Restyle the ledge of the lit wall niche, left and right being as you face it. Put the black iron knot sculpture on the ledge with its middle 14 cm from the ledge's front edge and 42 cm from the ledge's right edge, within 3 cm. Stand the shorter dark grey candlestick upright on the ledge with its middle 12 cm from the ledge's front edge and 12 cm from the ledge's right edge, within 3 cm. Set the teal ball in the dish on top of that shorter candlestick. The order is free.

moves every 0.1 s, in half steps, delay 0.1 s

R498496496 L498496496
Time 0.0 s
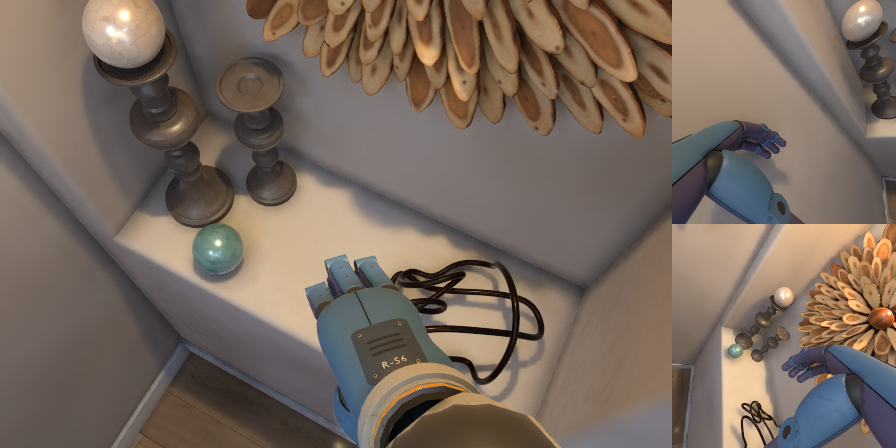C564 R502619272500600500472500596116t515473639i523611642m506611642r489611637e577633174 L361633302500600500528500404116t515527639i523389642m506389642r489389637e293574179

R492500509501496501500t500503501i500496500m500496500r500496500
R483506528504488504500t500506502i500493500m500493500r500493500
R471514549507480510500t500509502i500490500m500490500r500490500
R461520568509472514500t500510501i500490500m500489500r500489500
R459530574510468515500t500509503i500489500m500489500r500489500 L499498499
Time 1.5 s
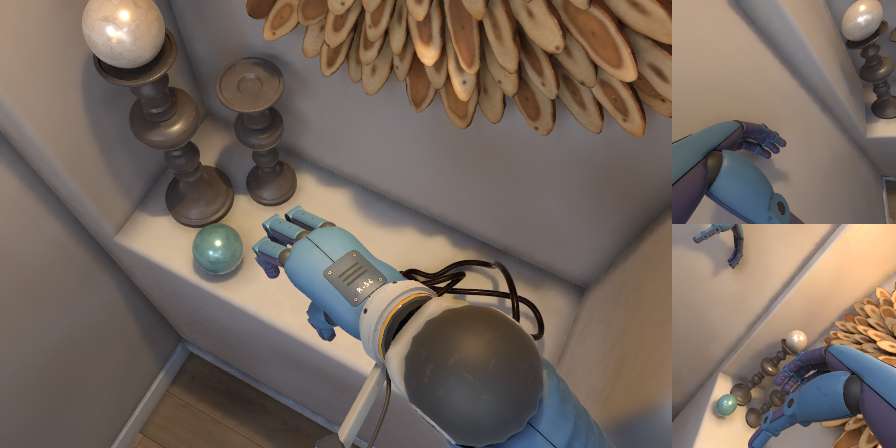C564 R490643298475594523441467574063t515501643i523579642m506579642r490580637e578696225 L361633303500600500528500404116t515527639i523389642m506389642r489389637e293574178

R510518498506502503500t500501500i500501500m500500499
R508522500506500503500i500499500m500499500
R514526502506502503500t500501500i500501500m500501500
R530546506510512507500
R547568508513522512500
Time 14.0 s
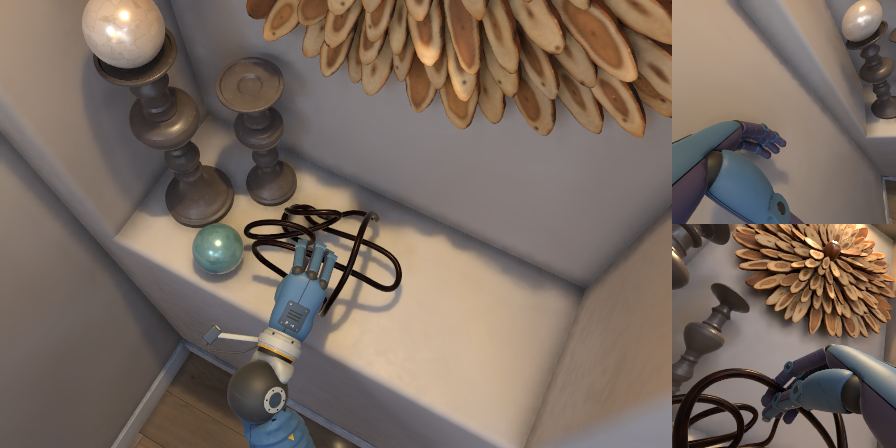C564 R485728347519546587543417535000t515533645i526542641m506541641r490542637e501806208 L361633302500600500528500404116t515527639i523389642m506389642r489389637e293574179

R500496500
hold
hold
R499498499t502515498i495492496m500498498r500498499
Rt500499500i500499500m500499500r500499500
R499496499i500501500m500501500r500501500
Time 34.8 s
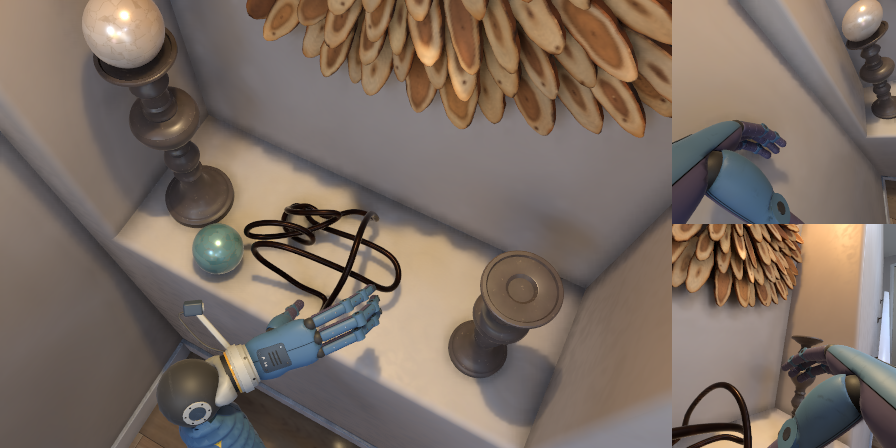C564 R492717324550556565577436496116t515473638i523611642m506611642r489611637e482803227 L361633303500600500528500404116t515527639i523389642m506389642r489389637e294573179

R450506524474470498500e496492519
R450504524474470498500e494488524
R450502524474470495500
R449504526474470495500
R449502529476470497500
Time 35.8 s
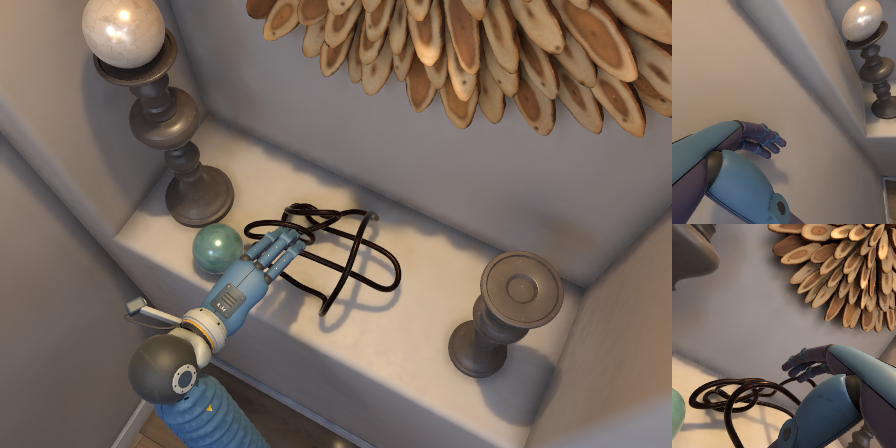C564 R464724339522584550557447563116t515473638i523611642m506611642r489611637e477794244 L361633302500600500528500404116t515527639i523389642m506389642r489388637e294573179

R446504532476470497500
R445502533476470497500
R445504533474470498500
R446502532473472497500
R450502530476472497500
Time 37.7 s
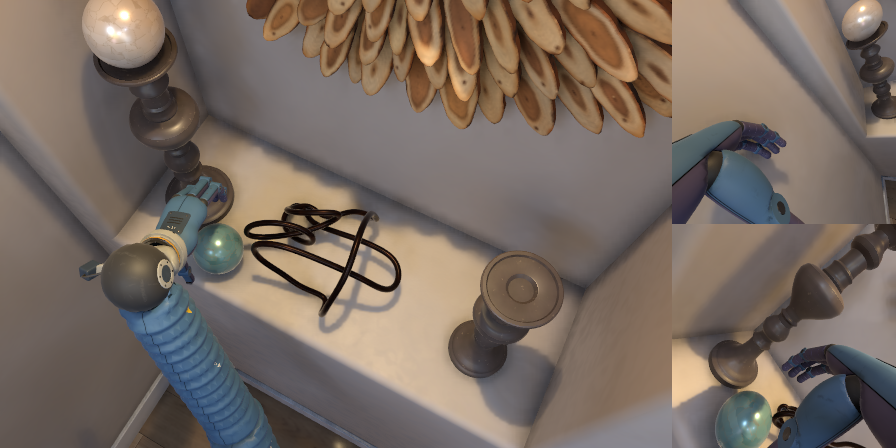C564 R440728354510597520518478596116t515473638i523611642m506611642r489611637e466783260 L361633302500600500528500404116t515527639i523389642m506389642r489389637e294573179

R502554504499502499500
R503558506
R503554506
R503546506e515522473
R502538504
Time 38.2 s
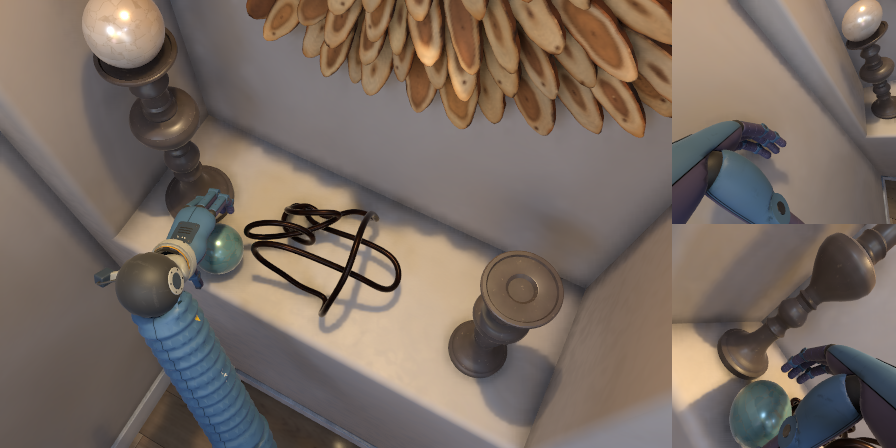C564 R441743356510598519519479596116t515476640i523608643m506608642r489609637e468789252 L361633302500600500528500404116t515527639i523389642m506389642r489389637e294573179

R503536506
R502534504
R502528504
R501516501
hold
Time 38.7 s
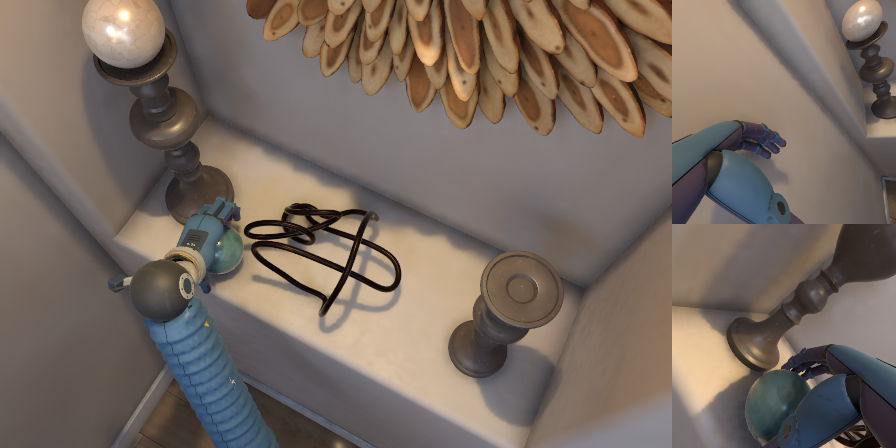C564 R442752358510598519519479596116t515476640i523608643m506608642r489609637e470793247 L361633302500600500528500404116t515527639i523389642m506389642r489389637e294573179

hold
hold
Rt500506502i500498500m500497500r500496500
Rt500508502i500496500m500495500r500494500
Rt500507501
Rt500504500i500496500m500495500r500494500
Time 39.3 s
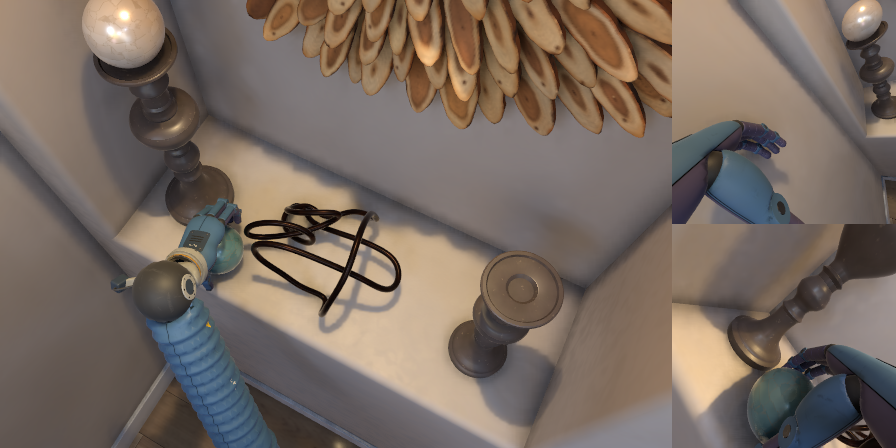C564 R442752358510598520519479596106t515483642i523605642m506604642r489603637e470793247 L361633302500600500528500404116t515527639i523389642m506389642r489389637e294573179

Rt500503499i500496500m500495500r500494500
Rt500503500i500496500m500495500r500495500
Rt500503502i500496500m500495500r500494500
Rt500504500i500496500m500495500r500495500
Rt500503500i500496500m500495500r500495500
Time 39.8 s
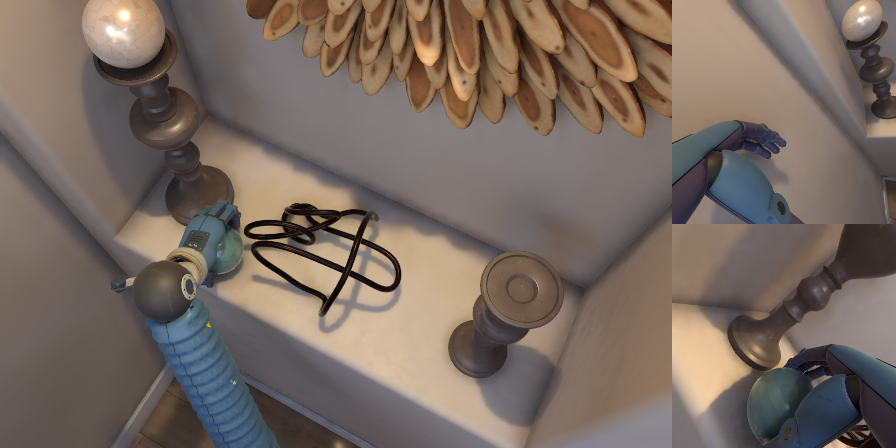C564 R442752358510598520519479596095t515488643i523599642m506597642r490594637e470793247 L361633302500600500528500404116t515527639i523389642m506389642r489389637e294573179

Rt499500501i500496500m500495500r500495500
Rt499503499i500496500m500495500r500495500
Rt500500499i500496500m500495500r500495500
Rt500504498i500496500m500495500r500495500
Rt500501500i500496500m500500499r500499500
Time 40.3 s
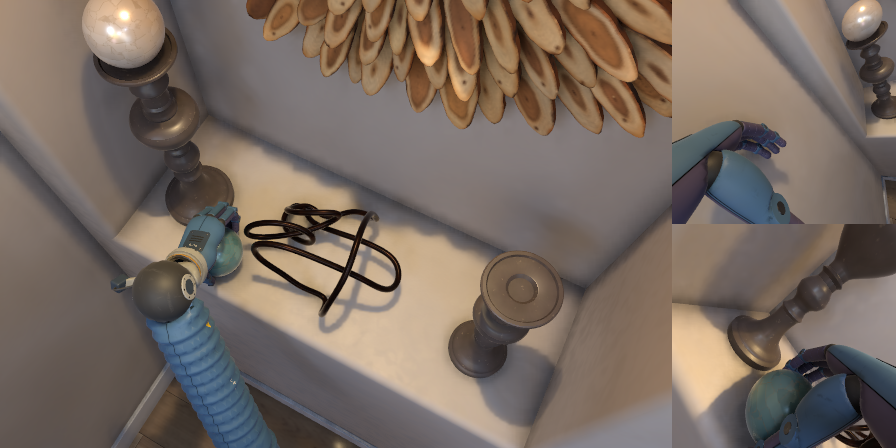C564 R442752358510598520519479596097t515481641i523593642m506594643r489590637e470793247 L361633302500600500528500404116t515527639i523389642m506389642r489389637e294573179

Rt500509504i501500500m500499499r501500500
Rt500522509i500493500m500494499r500499500
Rt500530507i499486499m500489499r500496500
Rt500533504i498480498m500486498r500494500
Rr501493500
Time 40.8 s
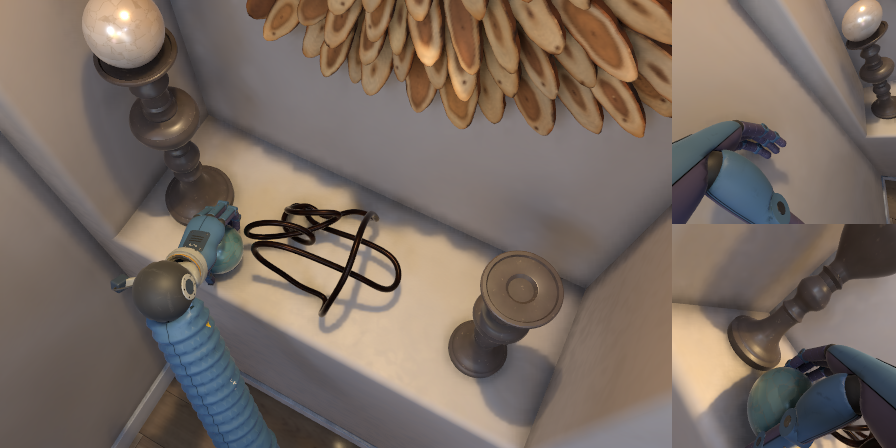C564 R442752358510598520519479596085t515493645i523593642m506595642r489592638e470793247 L361633302500600500528500404116t515527639i523389642m506389642r489389637e294573179

Rt500527503i499481499m500485498
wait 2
R498472496
R497448494
R495428493
R498420490
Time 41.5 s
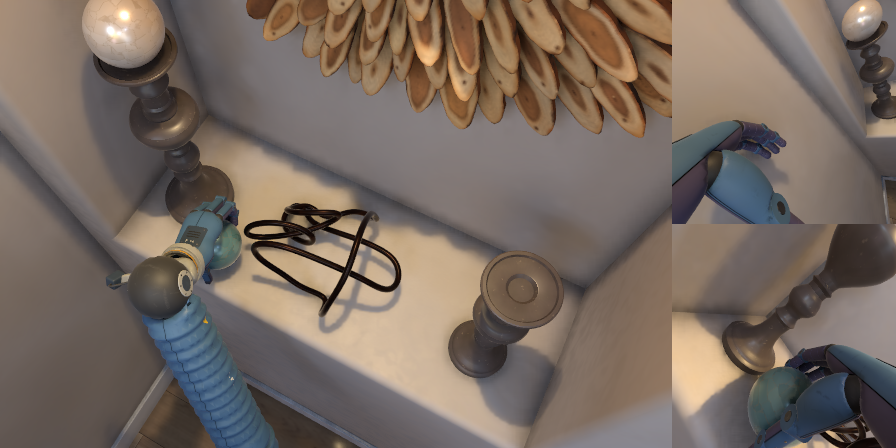C564 R442744357510598520519479596091t515489644i523594642m506596642r489593638e469789252 L361633302500600500528500404116t515527639i523389642m506389642r489388637e294573179

R507416487504502501500
R518416481509506503500
R536418470517514505500
R550414461524522506500e519492506
R556416457529524507500e524496503
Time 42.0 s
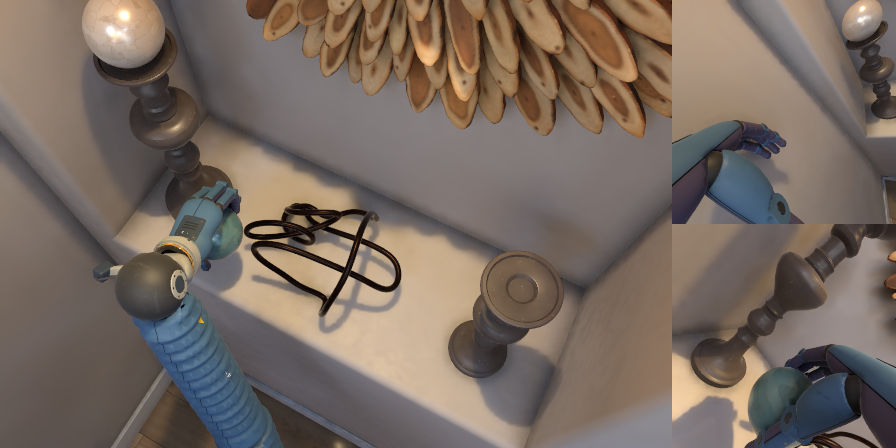C564 R449723352510595530529469591086t515493645i524593642m506595642r489592638e469784258 L361633302500600500528500404116t515527639i523389642m506389642r489389637e294573179

R559416457529526507500e523494505
R562418457527526509500t500527503m501485498r501493499
R562416457529526507500
R562420457527524506500
R564424458527524506500
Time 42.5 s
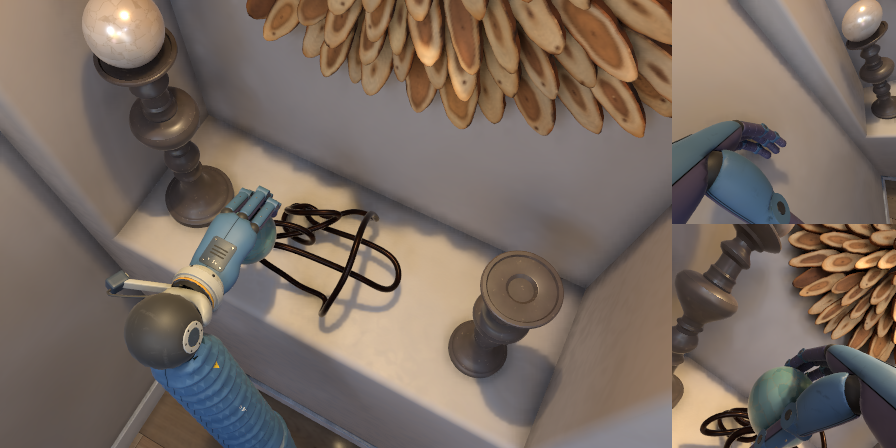C564 R465702342512585551550450571091t515489643i524594642m506596643r489593638e474782260 L361633302500600500528500404116t515527639i523389642m506389642r489389637e294573179

R566428461529526507500
R569432461529526507500t500527504i497479498r501493500e526492502
R572438463529526507500e530494500
R579442465527526509500e528496499
R582448467523528510500e521496503
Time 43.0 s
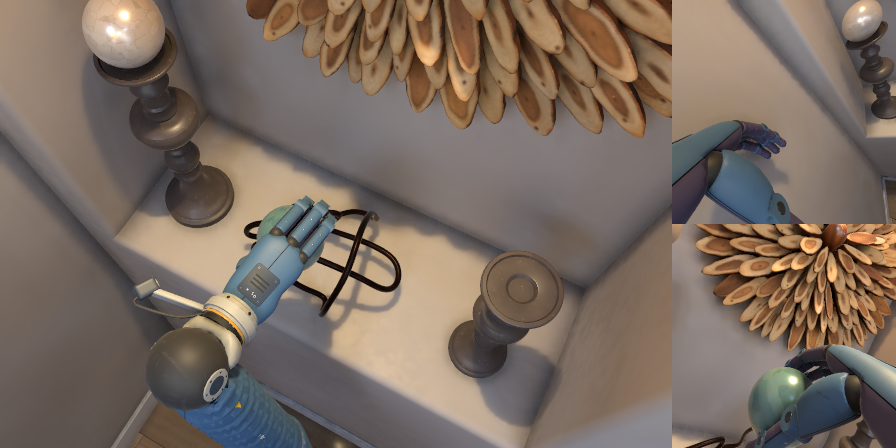C564 R484686333520571567567440543085t515494645i523593642m506595643r490592638e481779261 L361633302500600500528500404116t515527639i523389642m506389642r489389637e294573179

R587450468522530512500i498481499r501493499e517488508
R592456471519530515500e516490506
R597462472519530515500e517490505
R601468474519530515500e519492504
R604474476518530516500e520494502
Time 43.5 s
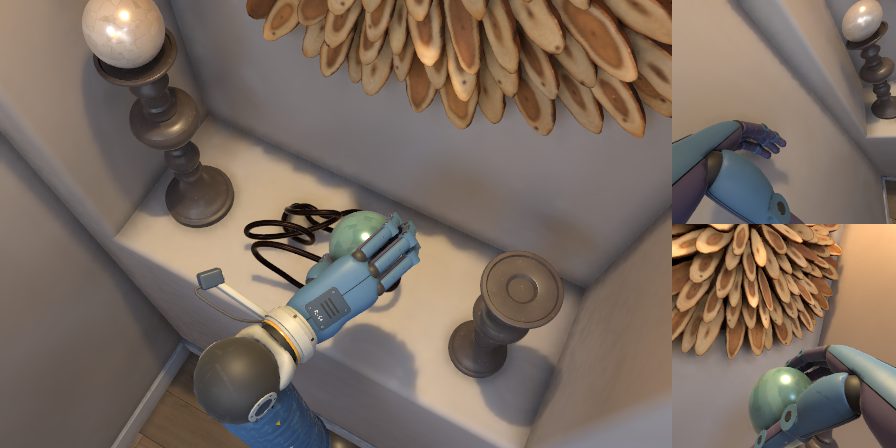C564 R510675326530561573582445513091t514488643i523593642m506595643r490593637e485776263 L361633302500600500528500404116t515527639i523389642m506389642r489389637e293573179

R604478479518530516500t502529505r501493500e520492502
R604478479519530515500e518492501
R604482479519530515500e517494502
R603482481517528514500e516488506
R597482481515526514500e514486508
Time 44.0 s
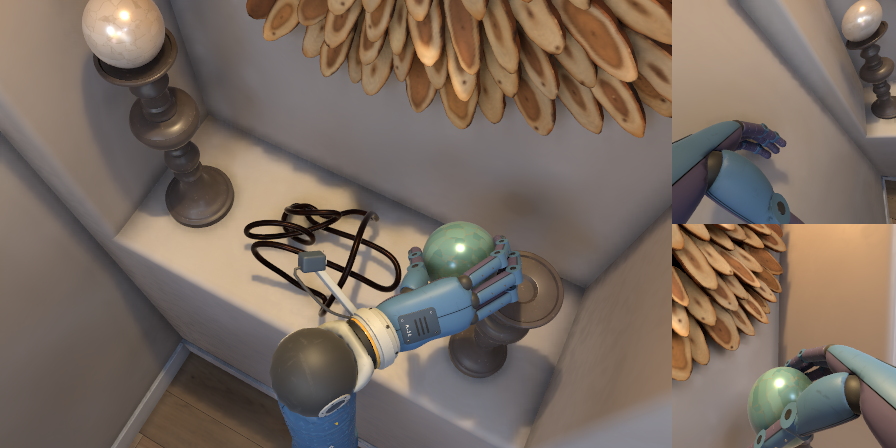C564 R538670321540554574589458482091t515488643i523594643m506596643r490593638e490773265 L361633302500600500528500404116t515527639i523389642m506389642r489389637e293574179

R586484484515524514500e514486508
R567484486513520509500
R545490490509514505500
R522492494
R506494497
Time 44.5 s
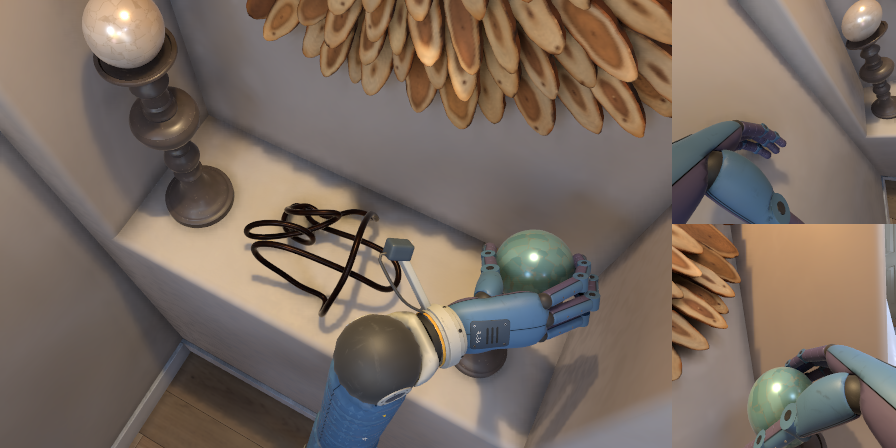C564 R554668318547551572588467466086t516493645i523593643m506595643r490592638e492769267 L361633302500600500528500404116t515527639i523389642m506389642r489388637e293573179

R498494496500502500500
hold
Rt499525503
R499502499
R499510499t499528505m500486499
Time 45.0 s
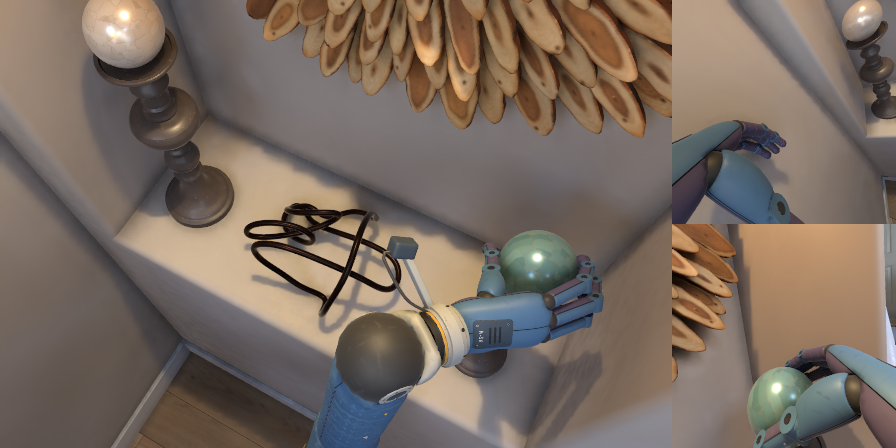C564 R554668318547551572588467465091t515487643i523593643m506595643r490592638e493769267 L361633302500600500528500404116t515527639i523389642m506389642r489389637e293573179

R500518497
R500520497
R500518497
R498518496e496522480
R498514496e499518483
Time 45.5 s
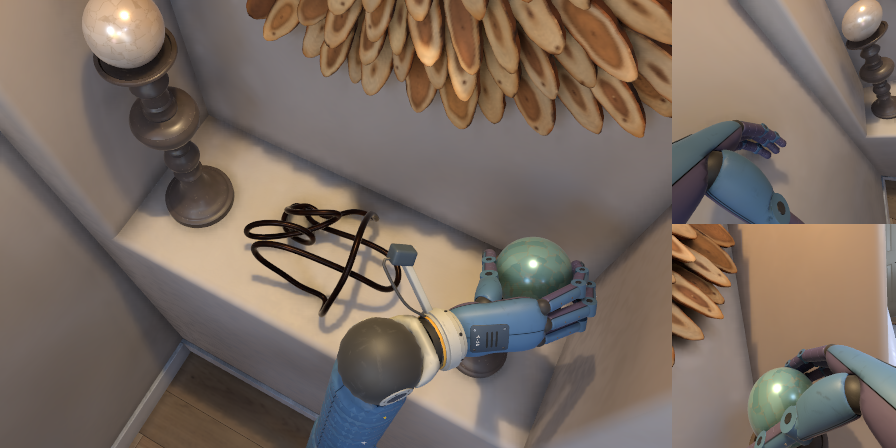C564 R555674318547551572588467465089t514490644i523593643m506595643r490592638e491774263 L361633302500600500528500404116t515527639i523389642m506389642r489389637e293573179

hold
Rt501526504
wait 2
Rt501514504i499490500m500493500r500497500
Rt500501500i500499500m500499500r500499500
Ri500501500m500501500r500501500
Rt499501499
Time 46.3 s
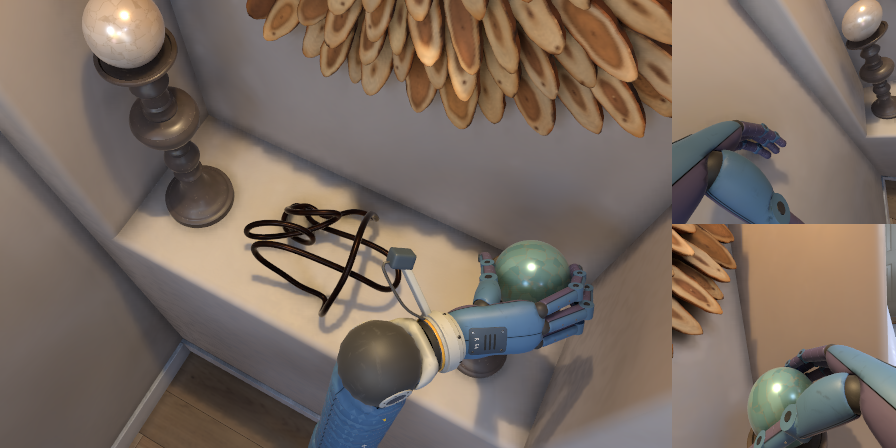C564 R555675318547551572588467465096t515485642i523595643m506597643r489594638e491775262 L361633302500600500528500404116t515527639i523389642m506389642r489389637e293573179

Rt500503500i500501500m500501500r500501500
Rt499498499r500501500
Rt500499499i500504500m500504500r500505500
Rt500491498i500508500m500508500r500510500
Rt501491498i500511500m500511499r500513500
R497496497t501490497i500511499m500510499r500512499
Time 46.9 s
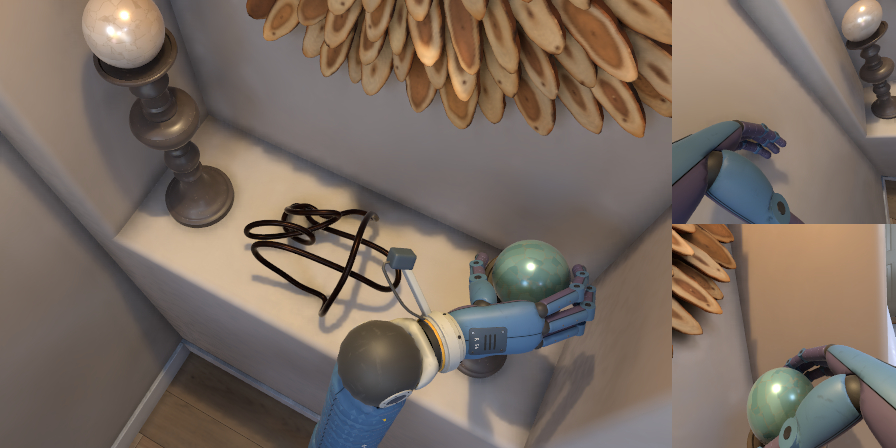C564 R555675318547551572588467465106t514481641i523601643m506603643r489601638e491775262 L361633302500600500528500404116t515527639i523389642m506389642r489389637e293573179

hold
hold
hold
hold
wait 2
R492490488
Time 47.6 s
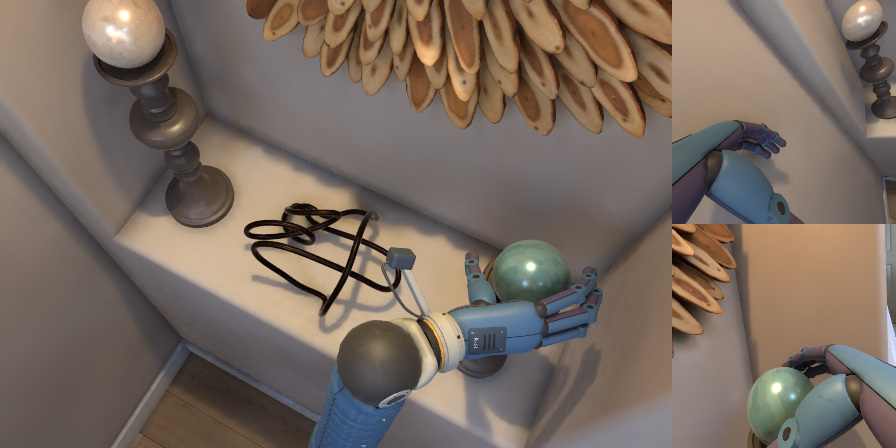C564 R554676318547551572588467465116t515473639i523610642m506611642r489611637e491775262 L361633302500600500528500404116t515527639i523389642m506389642r489389637e293574179

R485480475
R476470461
R473464453
R470462450
R467462447e470476529
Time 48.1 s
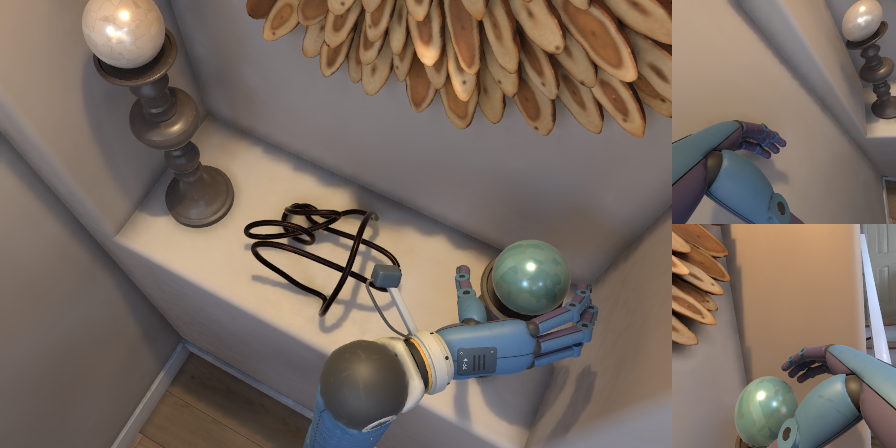C564 R549669309547551572588467465116t515473639i523610642m506611642r489611637e490772266 L361633302500600500528500404116t515527639i523389642m506389642r489389637e293573179

R465458443e449468540
R462456441e431460548
R467460445e421456547
R473468456e417460540
R482478470e437472526
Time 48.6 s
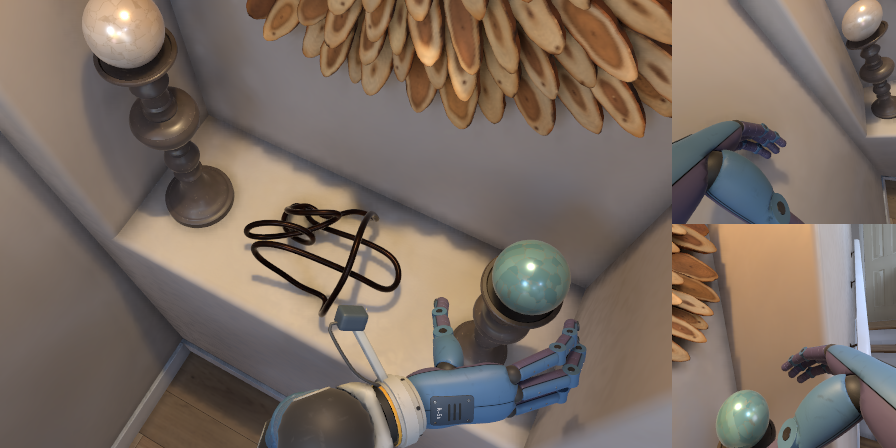C564 R540660296547551572588468465116t515473639i523610642m506611642r489611637e473761278 L361633302500600500528500404116t515527639i523389642m506389642r489389637e293574179

Re469490510
hold
hold
hold
R497494497
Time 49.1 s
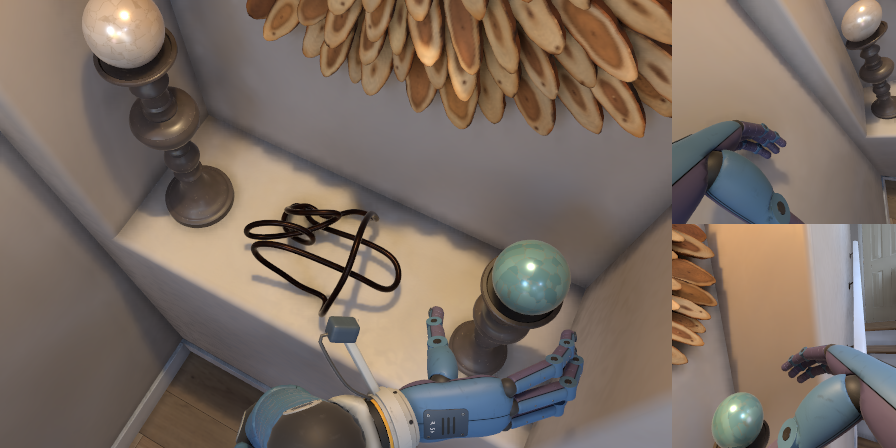C564 R539659295547551572588468465116t515473639i523610642m506611642r489611637e470759280 L361633302500600500528500404116t515527639i523389642m506389642r489389637e294574179

hold
R496494496
R496494496
hold
hold
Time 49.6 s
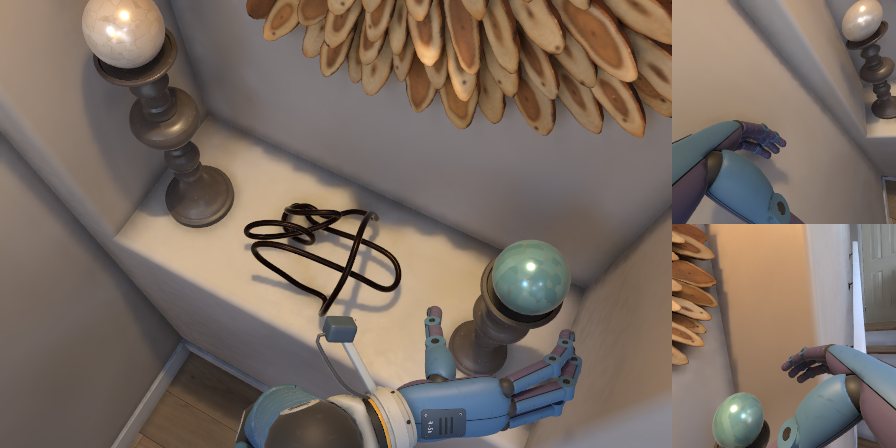C564 R539659295547551572588467465116t515473639i523610642m506611642r489611637e470759280 L361633302500600500528500404116t515527639i523389642m506389642r489389637e293574179

hold
hold
hold
hold
hold
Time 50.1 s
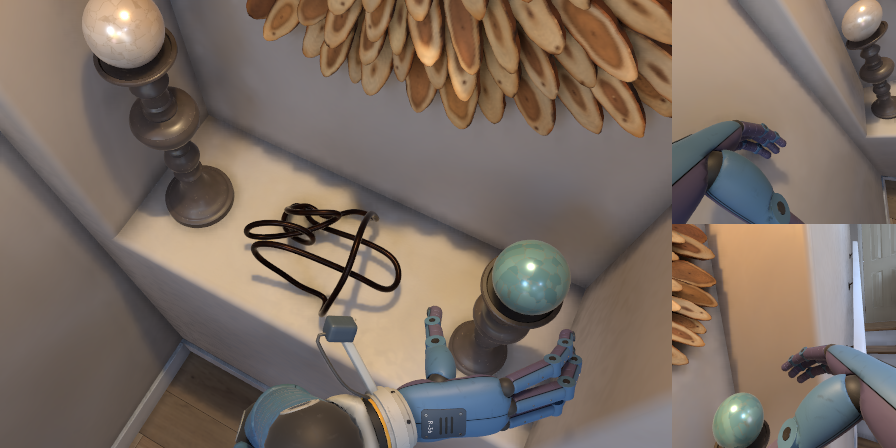C564 R539659295547551572588467465116t515473639i523610642m506611642r489611637e470759280 L361633302500600500528500404116t515527639i523389642m506389642r489389637e293574179

hold
hold
hold
hold
hold
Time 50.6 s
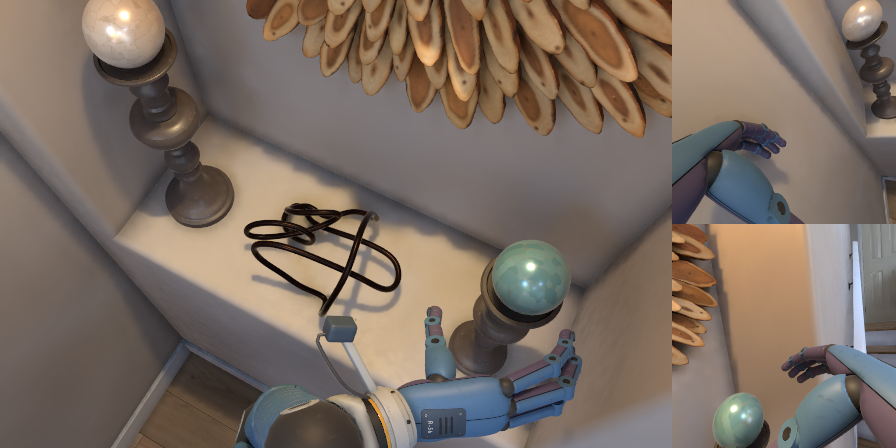C564 R539659295547551572588467465116t515473639i523610642m506611642r489611637e470759280 L361633302500600500528500404116t515527639i523389642m506389642r489389637e293574179

done
